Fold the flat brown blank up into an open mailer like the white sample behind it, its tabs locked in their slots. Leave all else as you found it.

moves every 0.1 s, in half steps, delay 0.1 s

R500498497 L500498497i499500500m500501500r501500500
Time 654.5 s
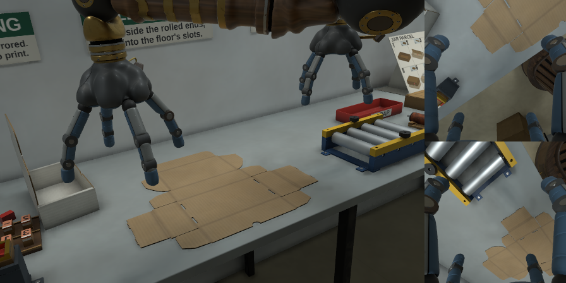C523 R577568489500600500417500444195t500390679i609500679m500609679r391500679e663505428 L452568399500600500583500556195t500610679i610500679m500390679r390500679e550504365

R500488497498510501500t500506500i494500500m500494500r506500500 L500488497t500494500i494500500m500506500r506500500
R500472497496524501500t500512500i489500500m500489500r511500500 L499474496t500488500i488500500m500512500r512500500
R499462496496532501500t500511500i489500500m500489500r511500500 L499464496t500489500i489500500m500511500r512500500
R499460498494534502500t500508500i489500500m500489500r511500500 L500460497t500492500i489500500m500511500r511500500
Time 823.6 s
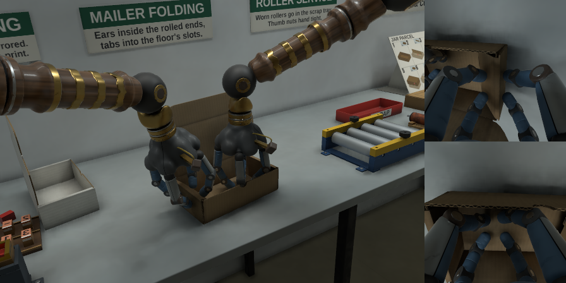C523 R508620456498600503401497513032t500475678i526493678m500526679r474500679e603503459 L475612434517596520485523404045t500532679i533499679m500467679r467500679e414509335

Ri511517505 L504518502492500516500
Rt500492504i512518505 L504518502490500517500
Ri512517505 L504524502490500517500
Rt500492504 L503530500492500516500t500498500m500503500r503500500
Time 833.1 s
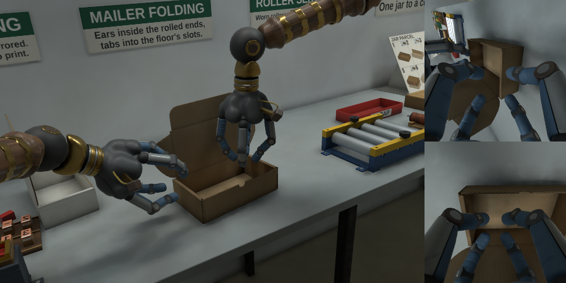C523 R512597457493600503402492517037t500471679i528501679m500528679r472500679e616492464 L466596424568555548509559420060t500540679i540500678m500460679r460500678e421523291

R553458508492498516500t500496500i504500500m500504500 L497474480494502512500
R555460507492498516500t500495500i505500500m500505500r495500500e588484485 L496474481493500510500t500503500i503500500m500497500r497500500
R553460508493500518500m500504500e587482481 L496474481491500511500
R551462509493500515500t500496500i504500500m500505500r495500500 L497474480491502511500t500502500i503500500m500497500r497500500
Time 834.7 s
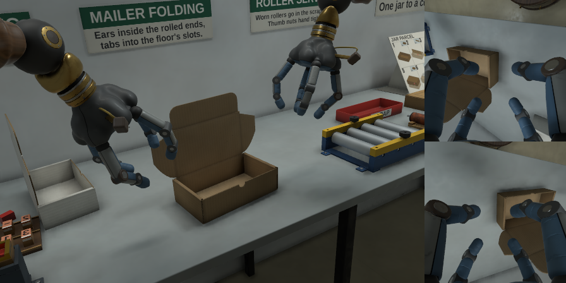C523 R551572469467593481406471520078t500451679i549500679m500549679r451500679e670480450 L459574406542586530491537407085t500552679i552500679m500448679r448500679e399485289

R541482515492500503500t500491500i509500500m500509500r491500500 L491474477493500510500t500509500i510500500m500491500r490500500e487458512
R531486512495500504500t500487500i513500500m500513500r487500500 L493478480494502509500t500514500i514500500m500486500r486500500
R516494505t500484500i516500500m500516500r484500500 L497488490496502505500t500516500i517500500m500483500r483500500
R504498499t500483500i517500500m500518500r483500500 Lt500517500i518500500m500482500r482500500
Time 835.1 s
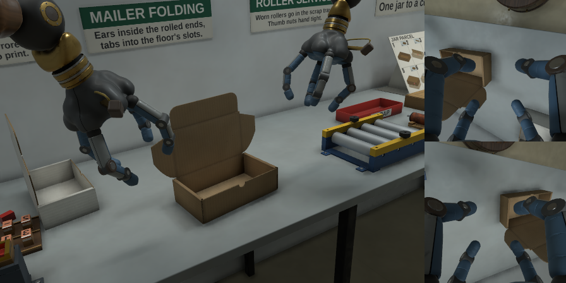C523 R560568473465591476407469521103t500438679i561500679m500561679r439500679e676479446 L457568401534591525488530405109t500565679i564500679m500436679r436500679e396476290

Rt500483500i518500500m500518500r482500500 Lt500517500i518500500m500482500r482500500
Rt500483500i518500500m500518500r482500500 Lt500517500i518500500m500482500r482500500
Rt500483500i518500500m500518500r482500500 Lt500516500i518500500m500482500r482500500
Rt500483500i518500500m500518500r482500500 Lt500517500i518500500m500482499r482500500
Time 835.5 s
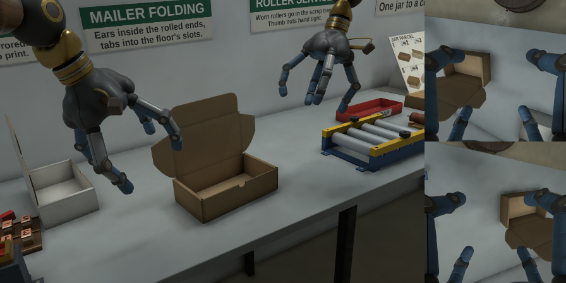C523 R560568473465591476407470521148t500416679i583500679m500583679r417500679e676479446 L457568401534591524488530405155t500588679i587500679m500413680r413500679e396476290

R502500496t500484500i518500500m500518500r482500500 L502498493t500517500i517500500m500483499r483500500
Rt500482500i518500500m500517500r483500500 Li514500499m500486499r486500499
R502500499t500491500r488500499 Lt500506500
Rt500495500 Lt500505500i503500500r497500500
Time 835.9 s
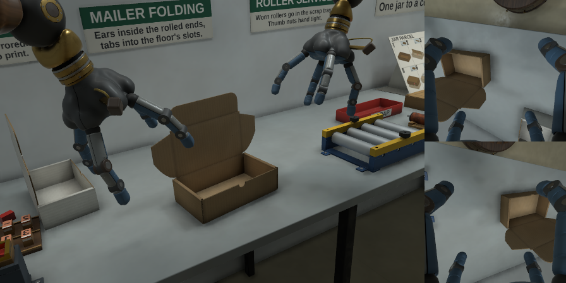C523 R560568473465591476407470521190t500395679i605500679m500605679r396500679e676479446 L457568400534591524488530405193t500606679i607500679m500393679r393500679e396475290

Rt500497500m500501500
Rt500499500 Lt500501499
Lt500499500
hold
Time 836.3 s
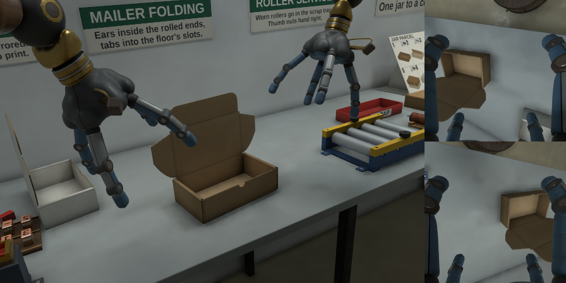C523 R560569473465591476407470521195t500389679i610500679m500609679r390500679e676479446 L457568400534591524488530405195t500611679i610500679m500390678r390500679e396475290

hold
hold
hold
hold
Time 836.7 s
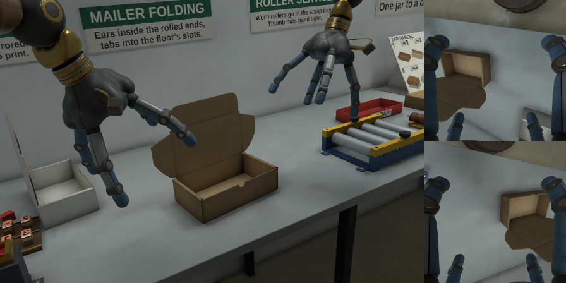C523 R560569473465591476407470521195t500390679i610500679m500609679r390500679e676479446 L457568400534591524488530405195t500610679i610500679m500390678r390500679e396475290

hold
hold
hold
hold
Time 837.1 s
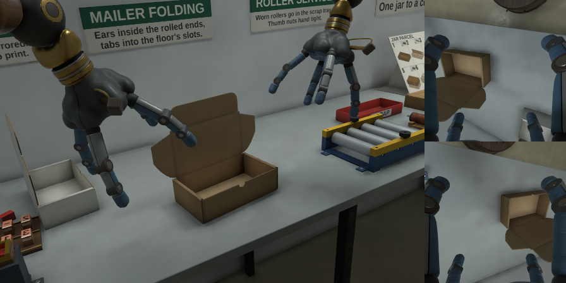C523 R560569473465591476407470521195t500390679i610500679m500609679r390500679e676479446 L457568400534591524488530405195t500610679i610500679m500390678r390500679e396475290

done
